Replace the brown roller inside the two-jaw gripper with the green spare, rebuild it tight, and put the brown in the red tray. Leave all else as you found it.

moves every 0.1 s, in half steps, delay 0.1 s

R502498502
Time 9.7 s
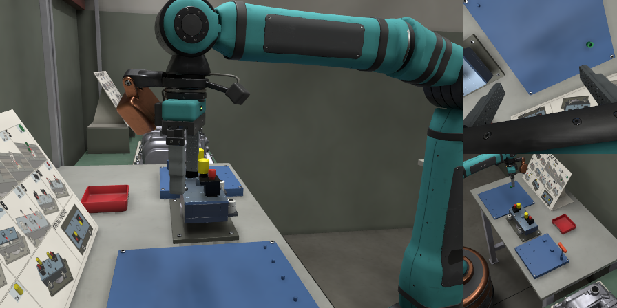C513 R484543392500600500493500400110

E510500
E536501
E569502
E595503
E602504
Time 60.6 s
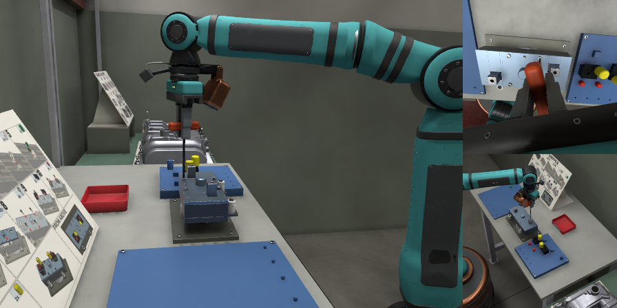C513 R474539464500600500451500587017

R503498499500500500500
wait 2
R501498498500454500500
R501498498500408500500
R503498499500374500500
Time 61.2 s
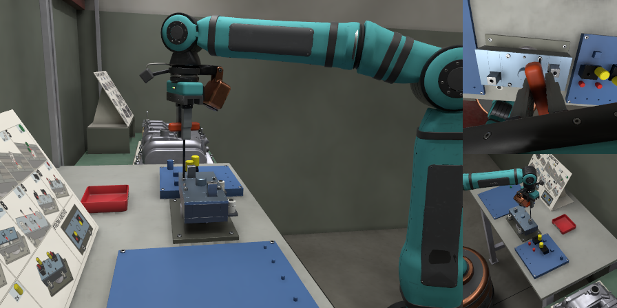C513 R474539464500600500440500580017

R503498500500368500500
R504498499500366500500
R504498498500366500500
R504498499500366500500
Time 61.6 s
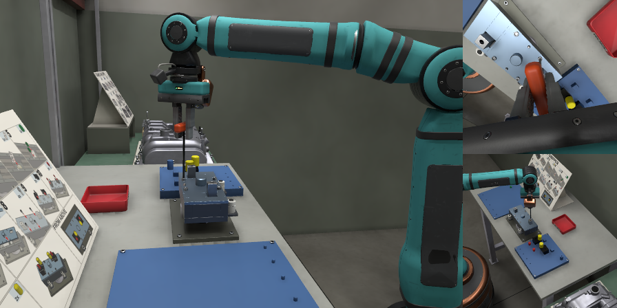C513 R474539464500600500401500511017

R504498500500366500500
R502498498500366500500
R503498499500366500500
R503498500500366500500
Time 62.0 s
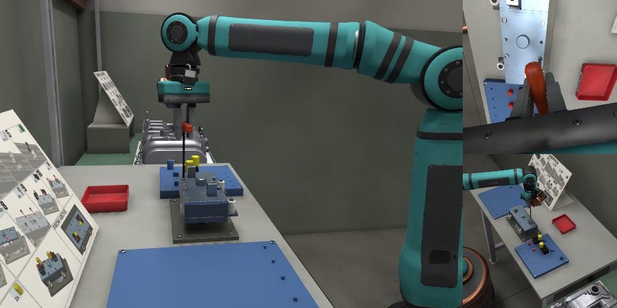C513 R474539464500600500424500435017

R503498500499366499500
R503498501497366499500
R502498499499364498500
R502498500500364500500
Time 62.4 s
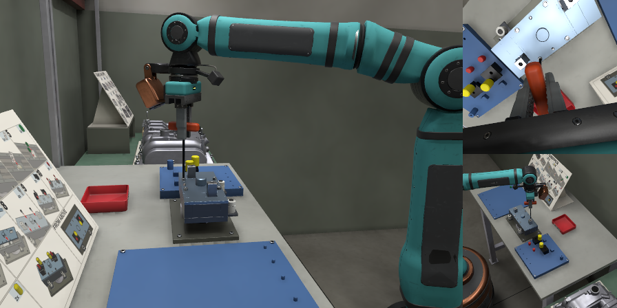C513 R474539464500600500507500400017

R502498498500366500500
R502498501498366499500
R500498500498366499500
R501498498498366499500
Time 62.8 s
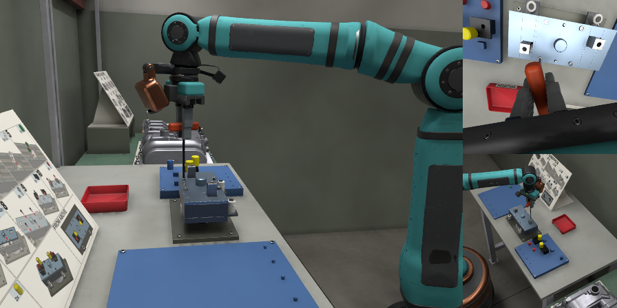C513 R474539464499600500572501430017

R502498499500366500500
R502498499500366500500
R502498499499366498500
R502498498500366498500
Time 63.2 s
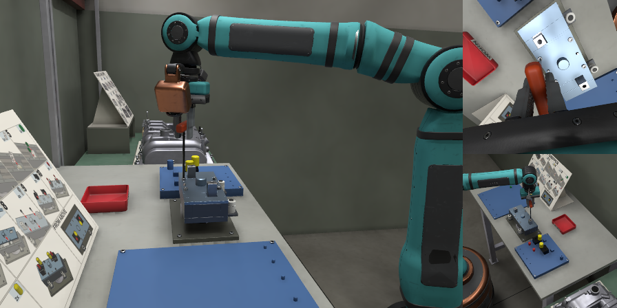C513 R474539464499600500600501505017

R502498498500366498500
R503498497500366500500
R501496498500372500500
R501492499500410500500
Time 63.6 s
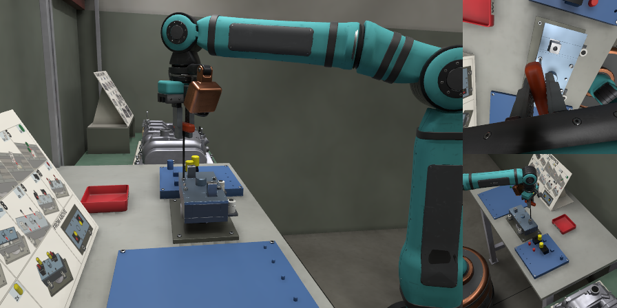C513 R474539464499600500556500583017

R502486499499462498500
R504486498500534500500
R504490498500590500500
R502496499500624500500
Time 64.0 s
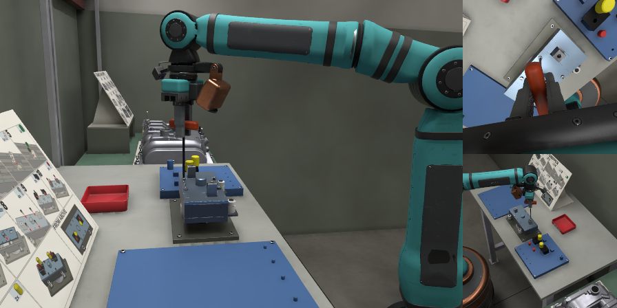C513 R474538464500600500552500586017

R500498500500632500500
R501498501500632500500
R504498500500632500500
R504496499500634500500
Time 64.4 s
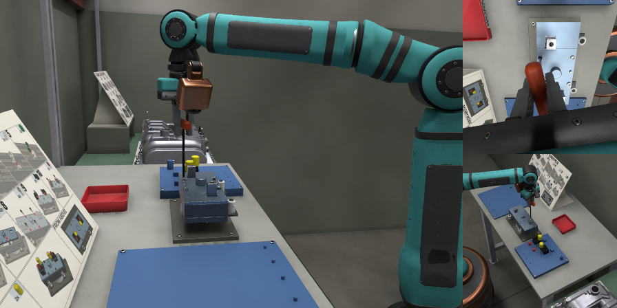C513 R473538464500600500597500522017

R504496499500634502500
R502498500500634502500
R502498499501634502500
R502498499500634500500
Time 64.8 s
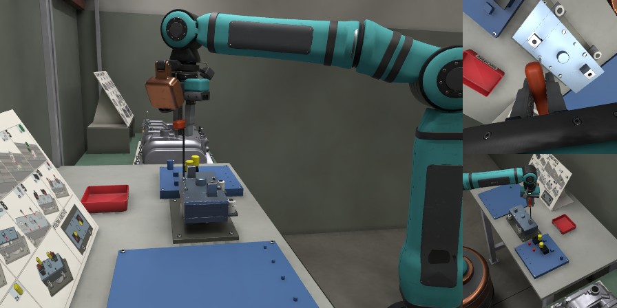C513 R474538464500600500583500444017

R503498497500634500500
R504498498500634500500
R503498499500634500500
R502496499500634500500
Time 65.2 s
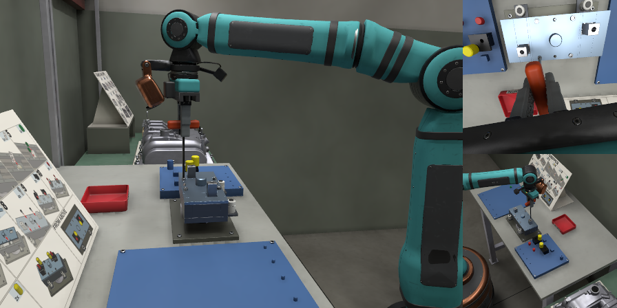C513 R474538464500600500504500400017

R502498498500634500500
R502498498500634500500
R502498499500634500500
R502498499500636500500
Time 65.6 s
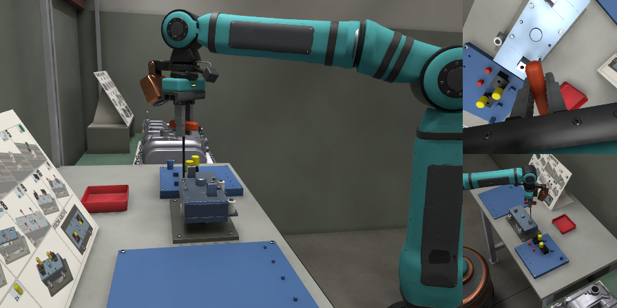C513 R474538464499600500429499429017

R501498499500636500500
R502498497500634500500
R501498498500634500500
R502498498500634500500
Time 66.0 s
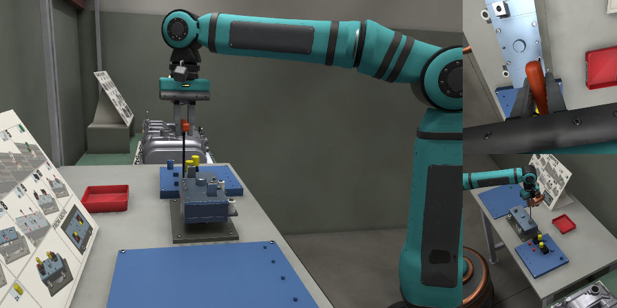C513 R474538464499600500400499494017

R502498500500634500500
R502498500498634500500
R502498499497626499500
R502500499499588498500
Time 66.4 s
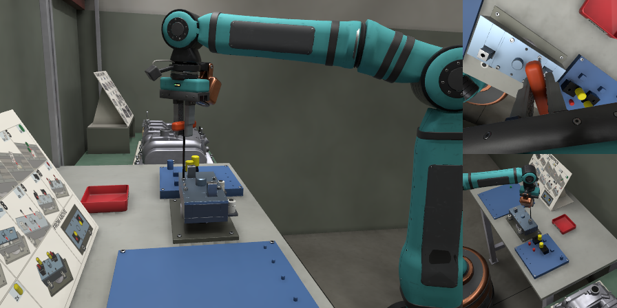C513 R474538464499600500428499569017

R501502498498544499500
R501506498500512500500
R503506499
hold
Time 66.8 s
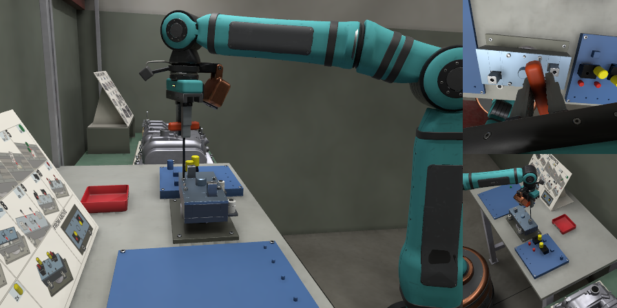C513 R474538464500600500451500587017

R501504498498500499500
hold
hold
hold
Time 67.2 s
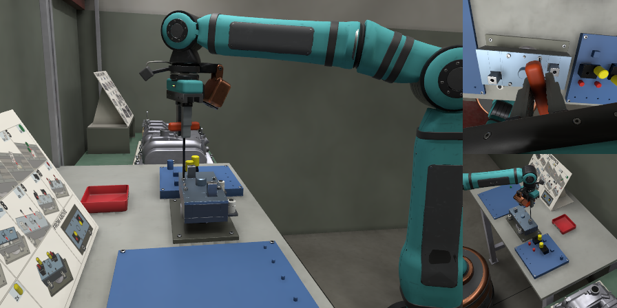C513 R473538464500600500451500587017

R503498499
R503494499
hold
R504498497
R504502497
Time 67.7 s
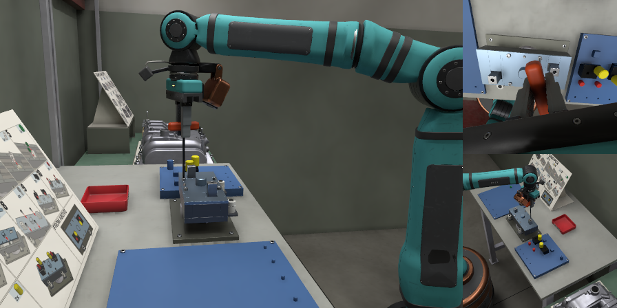C513 R473538464500600500451500587017

R503506499
hold
R501504498
hold
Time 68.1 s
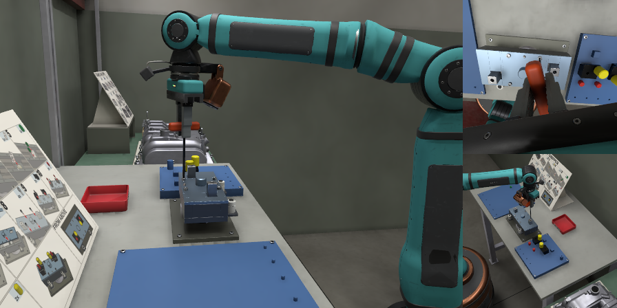C513 R474538464499600500451500587017

hold
hold
R503490499
R503474499
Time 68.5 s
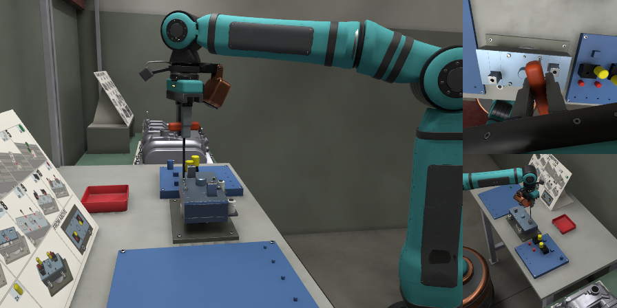C513 R474538464500600500451500587017

R503456499
R503450499
R501464498
R501482498
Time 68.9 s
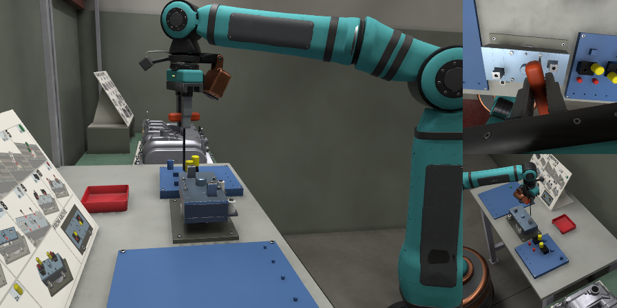C513 R474531464500600500451500587017

hold
hold
R504512500
R504526500
R504536500
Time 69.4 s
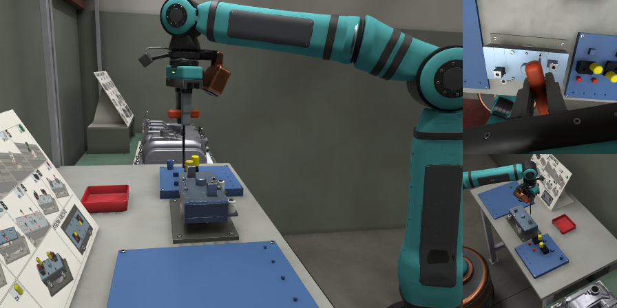C513 R474532464500600500451500587017

R502534501
R503526499
R502518501
R503510499
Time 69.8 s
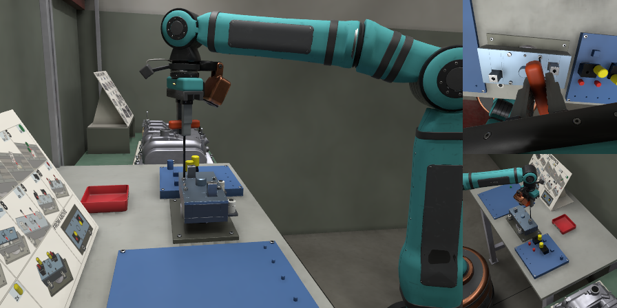C513 R474538464500600500451500587017

hold
hold
R503498499501500498500
R503492499
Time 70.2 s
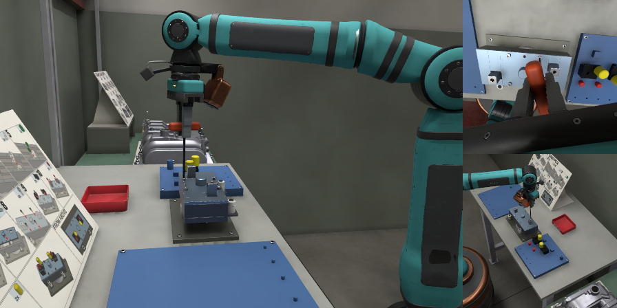C513 R474538464500600500451500587017

R502492501
hold
R502498501
R502504501
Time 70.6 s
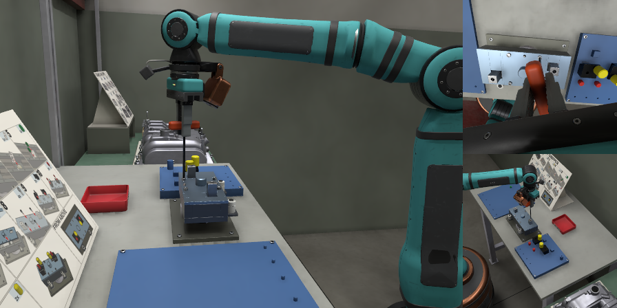C513 R474538464500600500451500587017

R502506501
R502508501
hold
hold
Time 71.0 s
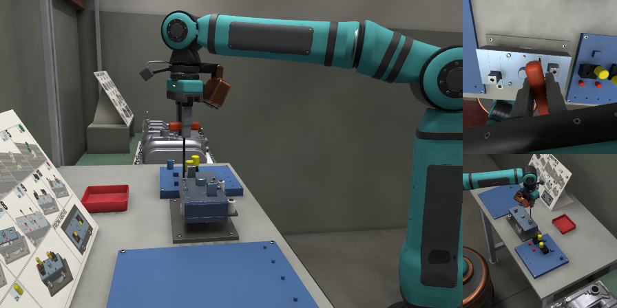C513 R474538464500600499451500587017

R502498501
R502492501
R501492498
R502492497
R503498495
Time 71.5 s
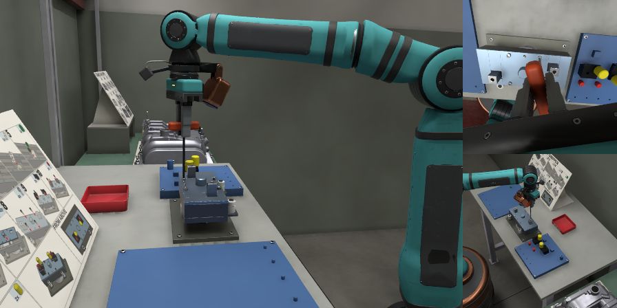C513 R473538464500600500451500587017

R502502497
R504506497
R503506499
R503504499
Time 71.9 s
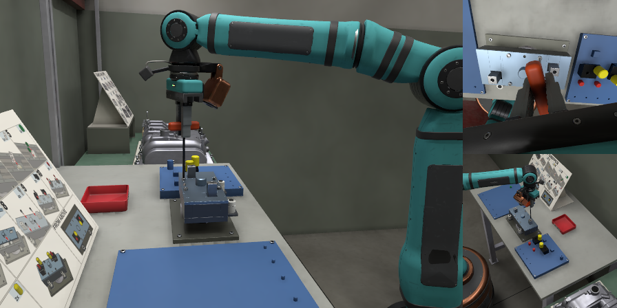C513 R474538464500600501451499587017

hold
hold
R501498498
R503492499
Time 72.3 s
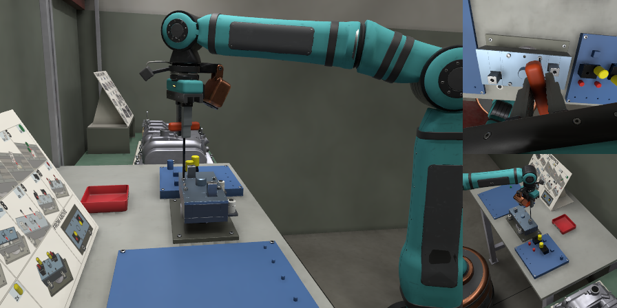C513 R474538464500600500451499587017

R503492502
R505492503
R505498503
R503502502
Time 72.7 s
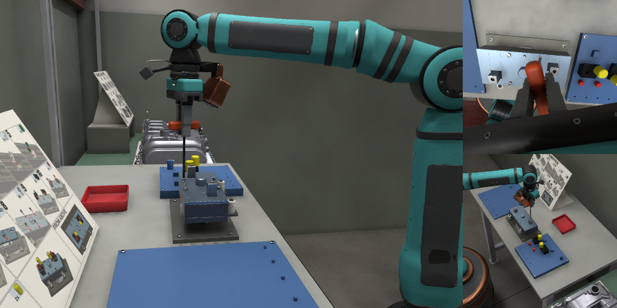C513 R474538464500600500451500587017

R504506500
R504510500
hold
hold
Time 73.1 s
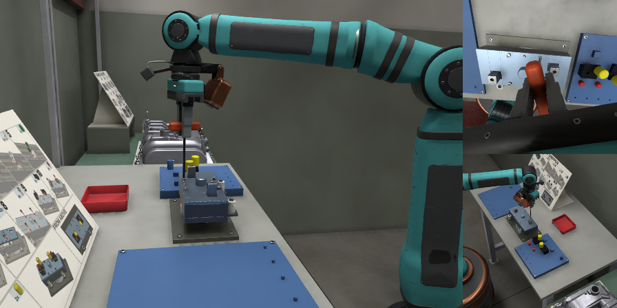C513 R474538464499600500451500587017

hold
R502498501
R502492501
R498492499
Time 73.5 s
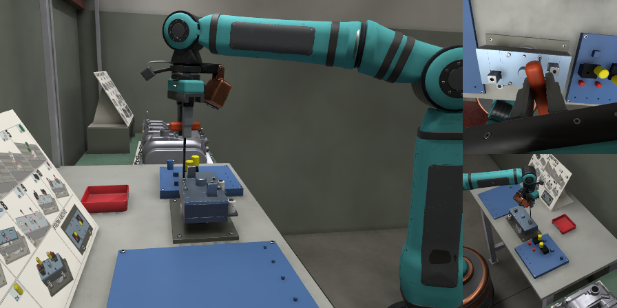C513 R474538464500600499451500587017

R497492498
R497498496
R499504497
R501506498
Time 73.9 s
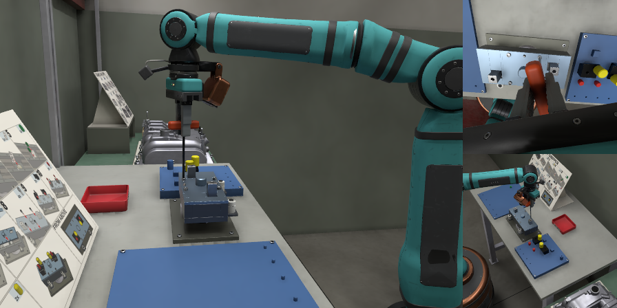C513 R474538464501600500451500587017

R500508500
hold
hold
R500498500
R501492498
